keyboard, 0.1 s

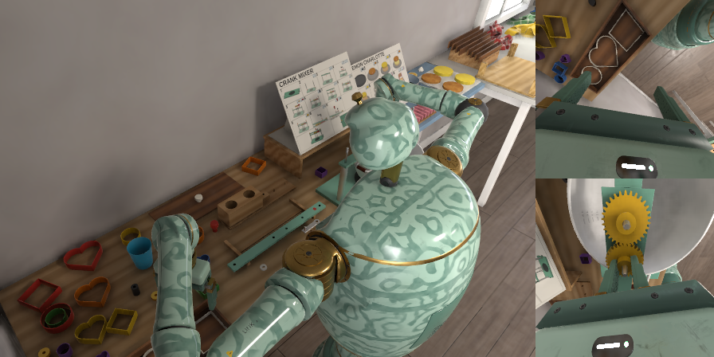R 407 896 1296, -1 100 0, 84 1 -54, 22. L -182 825 554, 0 100 -1, 95 0 -30, 110. Base. Camera 1943, 0 65 76, 100 0 0

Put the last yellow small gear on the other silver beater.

R> r1 z20
